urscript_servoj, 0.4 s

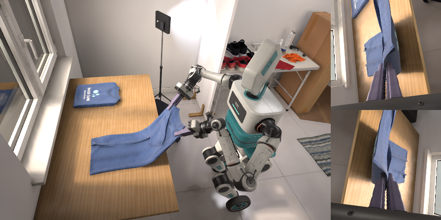R joints 77 49 -56 124 62 -77 -30, 534 -114 999, 68 37 -63, 68 0 73, 5. L joints 69 43 -46 123 59 -84 -33, 534 106 998, 68 -38 -63, -68 0 -73, 4. Torso joints 247. Base. Camera 791 898 1951, -16 -72 -68, -98 18 5
servoj([1.3428, 0.8507, -0.9700, 2.1586, 1.0834, -1.3444, -0.5175]) # right
rq_move(246) # right
servoj([1.1998, 0.7477, -0.7973, 2.1529, 1.0237, -1.4608, -0.5822]) # left
rq_move(247) # left
set_torso([0.247])
set_base([0.000, 0.000, 0.0000])

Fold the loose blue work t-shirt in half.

servoj([1.4450, 0.7908, -0.9350, 2.0419, 1.2719, -1.4706, -0.5450]) # right
rq_move(255) # right
servoj([1.3191, 0.6845, -0.7703, 2.0343, 1.1944, -1.5947, -0.5841]) # left
rq_move(255) # left
